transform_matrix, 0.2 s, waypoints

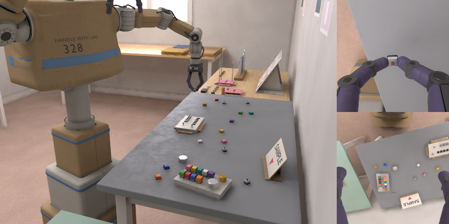R 282 28 1356, 0 0 -100, 0 100 0, 126, tips 0 -74 146, 0 74 147. L 142 712 904, 0 0 -100, 99 14 0, 10, tips 0 13 146, 0 -13 147. Base. Camera 1039 -749 1378, -56 75 -34, 80 60 -1
right matrix: -1.000 0.000 -0.003 0.282 0.000 1.000 -0.002 0.028 0.003 -0.002 -1.000 1.356; gripper: 0.126; thumb: 0.000 -0.074 0.146; index: 0.000 0.074 0.147
left matrix: -0.136 0.991 0.003 0.142 0.991 0.136 0.004 0.712 0.004 0.004 -1.000 0.904; gripper: 0.010; thumb: 0.000 0.013 0.146; index: 0.000 -0.013 0.147
base: 0.000 0.000 0.000

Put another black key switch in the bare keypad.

right matrix: -1.000 0.000 -0.001 0.283 0.000 1.000 -0.001 0.028 0.001 -0.001 -1.000 1.356
left matrix: -0.121 0.993 -0.002 0.173 0.993 0.121 -0.002 0.667 -0.002 -0.002 -1.000 0.917; gripper: 0.000; thumb: 0.000 0.010 0.145; index: 0.000 -0.008 0.145
